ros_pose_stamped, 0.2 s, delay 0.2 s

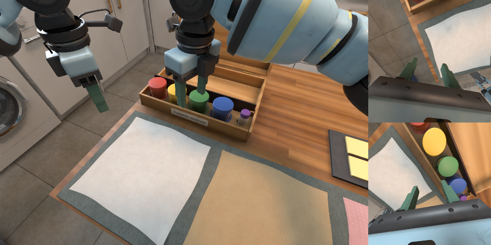R 553 -18 131, 0 1 -100, 69 -72 0, 57. L 527 194 148, 0 0 -100, -86 -52 0, 60. Base. Head 0 50. Camera 235 0 406, 64 0 -77, 0 -100 0
right_pose: {position: {x: 0.5532, y: -0.0176, z: 0.1310}, orientation: {x: -0.928, y: -0.372, z: -0.003, w: 0.002}}
right_gripper: {position: 0.0570}
left_pose: {position: {x: 0.5271, y: 0.1937, z: 0.1477}, orientation: {x: 0.871, y: -0.492, z: 0.001, w: 0.001}}
left_gripper: {position: 0.0600}
base: {forward: 0.0000, left: 0.0000, turn_left: 0.000}
head: {pan: 0.002, tilt: 0.871}

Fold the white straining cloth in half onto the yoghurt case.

right_pose: {position: {x: 0.5223, y: -0.0303, z: 0.1284}, orientation: {x: -0.874, y: -0.486, z: -0.001, w: 0.003}}
left_pose: {position: {x: 0.5222, y: 0.1776, z: 0.1407}, orientation: {x: 0.813, y: -0.582, z: 0.001, w: 0.001}}
left_gripper: {position: 0.0570}
base: {forward: -0.0001, left: -0.0002, turn_left: 0.000}
